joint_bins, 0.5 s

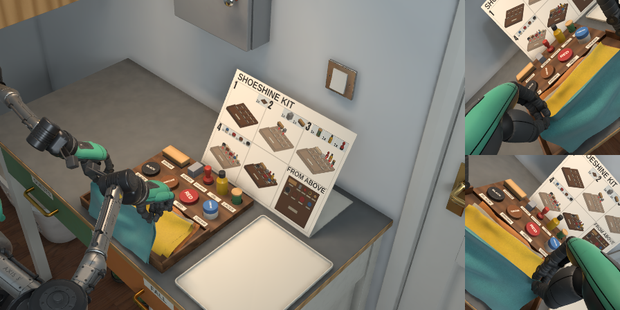R joints 40 82 -37 129 60 -60 37, 458 -266 126, 1 0 -100, 98 21 1, 0, tips 16 34 124, 22 47 124, 5 43 123, -10 43 56, -22 42 51. L joints 85 18 -86 114 42 -94 87, 427 -69 123, -1 1 -100, -100 9 1, 0, tips 16 -49 122, 23 -62 124, 7 -60 124, -10 -43 56, -22 -42 51. Torso joints 240. Base. Camera -87 -1133 1172, 52 56 -65, 74 -68 1

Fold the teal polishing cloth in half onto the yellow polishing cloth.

132 103 123 107 117 122 117 0 128 128 128 128 128 128 128 128 128 128 128 128 128 128 128 124 129 125 111 122 143 118 0 128 128 128 128 128 128 128 128 128 128 128 128 128 128 128 128 128 128 128
